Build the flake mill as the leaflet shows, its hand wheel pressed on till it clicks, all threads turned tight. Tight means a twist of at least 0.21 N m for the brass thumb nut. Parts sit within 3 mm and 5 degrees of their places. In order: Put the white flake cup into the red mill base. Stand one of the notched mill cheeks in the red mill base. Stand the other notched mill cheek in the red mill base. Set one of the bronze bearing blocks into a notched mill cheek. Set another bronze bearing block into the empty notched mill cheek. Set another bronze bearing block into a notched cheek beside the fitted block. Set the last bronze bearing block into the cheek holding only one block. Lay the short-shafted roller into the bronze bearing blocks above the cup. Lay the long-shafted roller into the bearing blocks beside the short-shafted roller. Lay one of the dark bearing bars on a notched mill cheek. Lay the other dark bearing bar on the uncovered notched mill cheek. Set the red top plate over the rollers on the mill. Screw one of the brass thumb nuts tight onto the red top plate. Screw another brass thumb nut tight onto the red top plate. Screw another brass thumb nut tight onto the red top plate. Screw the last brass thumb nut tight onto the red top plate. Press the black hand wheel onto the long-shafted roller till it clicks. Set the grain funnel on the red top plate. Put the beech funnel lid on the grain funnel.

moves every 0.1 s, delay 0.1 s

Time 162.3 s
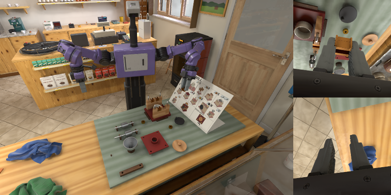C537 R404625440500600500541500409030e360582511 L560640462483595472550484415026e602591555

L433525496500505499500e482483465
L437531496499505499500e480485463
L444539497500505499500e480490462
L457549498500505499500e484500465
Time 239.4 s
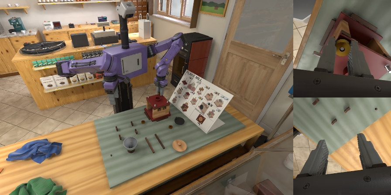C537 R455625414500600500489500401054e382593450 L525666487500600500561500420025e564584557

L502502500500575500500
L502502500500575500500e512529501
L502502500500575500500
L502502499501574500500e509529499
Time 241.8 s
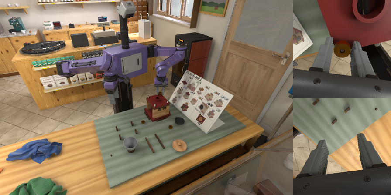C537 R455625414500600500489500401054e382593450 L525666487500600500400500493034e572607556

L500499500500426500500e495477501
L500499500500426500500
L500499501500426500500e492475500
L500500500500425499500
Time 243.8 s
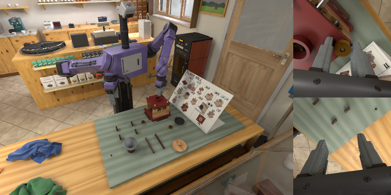C537 R455625414500600500489500401054e382593450 L525666487500600500545500589034e543563554

hold
hold
hold
L500500501500524500466e514508503
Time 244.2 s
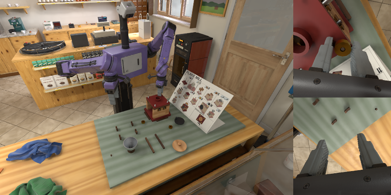C537 R455625414500600500489500401054e382593450 L525666487500600500537500593034e541563554

L500501501500547500500
L500501501500566500500e534523505
L500501500500573500500
L500501500500575500500e535529504
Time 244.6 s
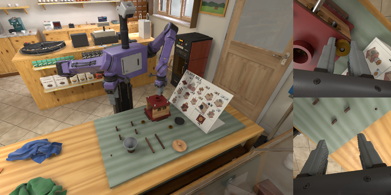C537 R455625414500600500490500401054e382593450 L525666487500600500570500572025e547566555

L500501500500575500500
L500501500500575501500
L500501500500575501500e526531503
L501501500500575500500
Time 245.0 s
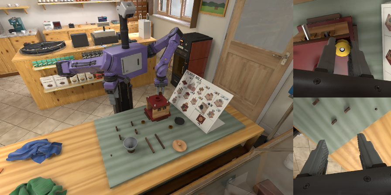C537 R455625414500600500489500401054e382593450 L525666487500600500600500496025e557575556

L501501500500575500500e522532502
L501501500500575501500
L501501500500575501500e518531502
L501501500500575500500
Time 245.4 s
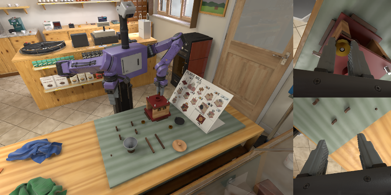C537 R455625414500600500489500401054e382593450 L525666487500600500563500422025e564585557

L501501500500575500500e513530500
L501501500500575500500
L501501500500575500500e510530499
L501501500500575500500
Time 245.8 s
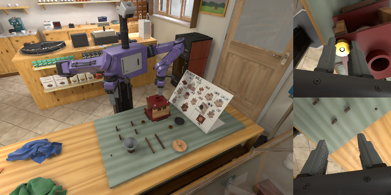C537 R455625414500600500489500401054e382593450 L525666488500600500483500401025e569594557

L501501499501574500500e508529499
L501501499501574500500
L501501499500574500500
L501501499500575500500e504527499
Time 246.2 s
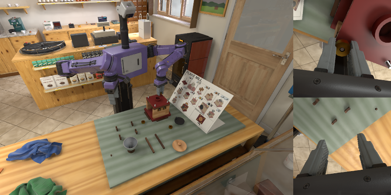C537 R455625414500600500489500401054e382593450 L525666488500600500415500447025e572603557

L501501499500575500500
L501501499500575500500e502530498
L500501499500575500500
L500501499500575500500
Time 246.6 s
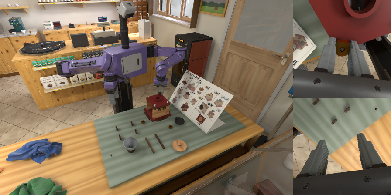C537 R455625414500600500489500401054e382593450 L525666488500600500404500528025e573611557

L500501499500571500500e499526498
L500501499500551500500
L500501499500524500510
L500501499500487500509
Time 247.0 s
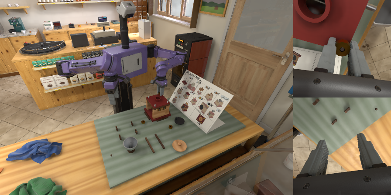C537 R455625414500600500489500401054e382593450 L525666488500600500452500588025e573619556

L500501500500456500500
L500500500500435500500e501477502
L500499500500427500500
L499499500500425500500e499476501
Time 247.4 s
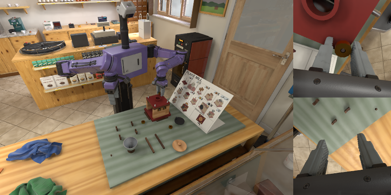C537 R455625414500600500489500401054e382593450 L525667487501600500428501569034e573615556

L499499500500425500500
L500500500500424500500e498476502
L500500500500424500500
L500500501500424500500e496475502
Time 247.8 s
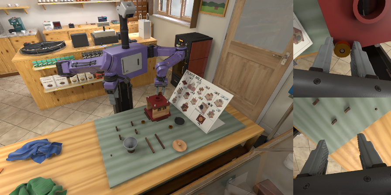C537 R455625414500600500489500401054e382593450 L525666487500600500400500491034e572607556

L500499501500425500500
L500499501500425500500e493475500
L500499500500425500500
L500499500500424499500e491474500
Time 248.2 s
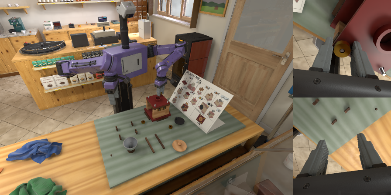C537 R455625414500600500489500401054e382593450 L525666488500600500441500419034e571598557

L500499500500424499500
L500500500500424500500e488474499
L500500500500425500500
L500500500500425500500e485473499
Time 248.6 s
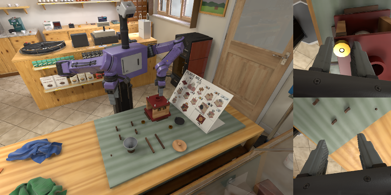C537 R455625414500600500489500401054e382593450 L525666487500600500523500403034e567589557

L500499500500425500500
L500499500500424500500e481472499
L500499500500424500500
L500499500500424500500e477473498
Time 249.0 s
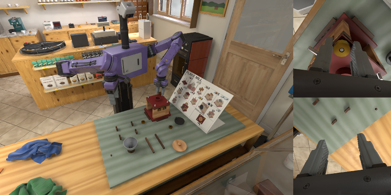C537 R455625414500600500489500401054e382593450 L525666487500600500589500454034e562580556

L501499500500428500500
L501499500500448500500
L501500500500475500466
L500500500500514500500e506506500
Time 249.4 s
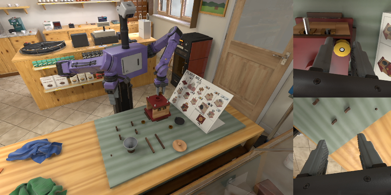C537 R455625414500600500489500401054e382593450 L525666487500600500595500531034e554571556

L500500500500545500500
L500500500500565500500e525527503
L500500501500573500500
L501501501500575500500e524531502
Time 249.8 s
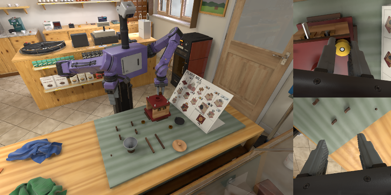C537 R455625414500600500489500401054e382593450 L525666487500600500600500501025e557575556

L501501501500576500500
L501501500500576500500e520531501
L501501500500575500500
L501501500500575500500e515531500
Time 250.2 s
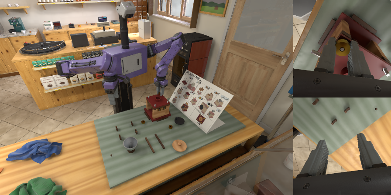C537 R455625414500600500489500401054e382593450 L525666487500600500566500425025e564584557

L501501500500575500500
L501501500500576500500e512530501
L502501500500576500500
L502501500500576500500e509529500
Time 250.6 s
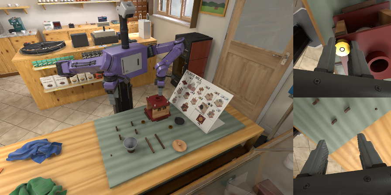C537 R455625414500600500489500401054e382593450 L525666488500600500487500401025e569594557

L502501499500576500500
L501501499501575500500e507529499
L501501499501575500500
L501501499500575500500
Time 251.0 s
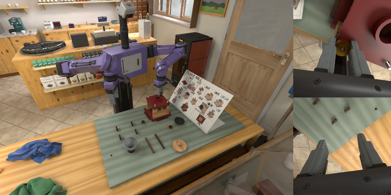C537 R455625414500600500490500401054e382593450 L525666488500600500416500445025e572603557

L501501499500576500500e503526499
L501501499500576500500
L500501499500576500500e501528498
L500501499500576500500
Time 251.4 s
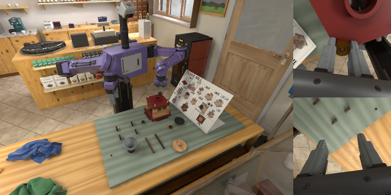C537 R455625414500600500490500401054e382593450 L525666488500600500404500527025e573611557

L500501499500572500500e499528498
L500501499500552500500
L500501499500529500500
hold
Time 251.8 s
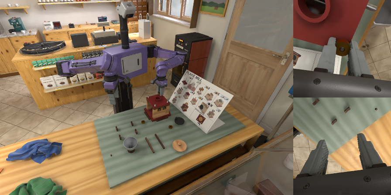C537 R455625414500600500489500401054e382593450 L525666488500600500452501588025e573619556

hold
hold
hold
L500501499500476500510
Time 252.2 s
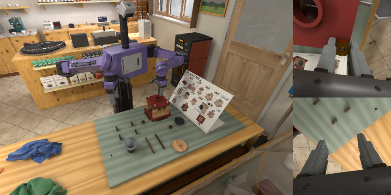C537 R455625414500600500489500401054e382593449 L525666488500600500461501592025e573620556

Re500500501 L500501499500452500509e500484500
L500500499500432500500
L499499500500426500500e500476501
L499499501500425500500
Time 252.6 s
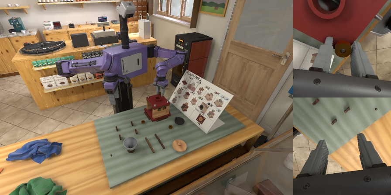C537 R455625414500600500489500401054e382593450 L525667487500600500421500561034e573616556

L500499501500424500500
L500500500500424500500e497474501
R500500500 L500499500500424500500
L500500500500425500500e496478501
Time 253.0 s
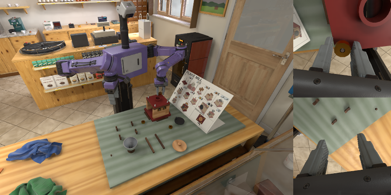C537 R455625414500600500489500401054e382592450 L525667487500600500402500480034e572607556

L500499500500425500500
L500500501500425500500
L500499500500424500500e492473500
L500499500500424499500
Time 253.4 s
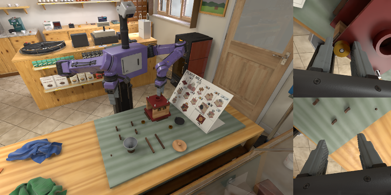C537 R455625414500600500489500401054e382593450 L525667487500600500450500413034e571599557

L500499500500424499500e490475500
L500500500500425500500
L500500500500425500500
L500499500500425500500e485472499
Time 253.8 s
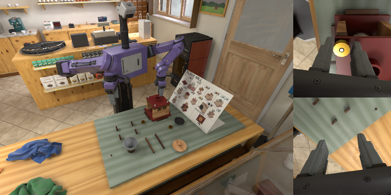C537 R455625414500600500490500401054e382593450 L525666487500600500533500406034e567590557

L500499500500424500500
L500499500500424500500e482473499
L500500500500424500500
L500500500500425500500e477472498
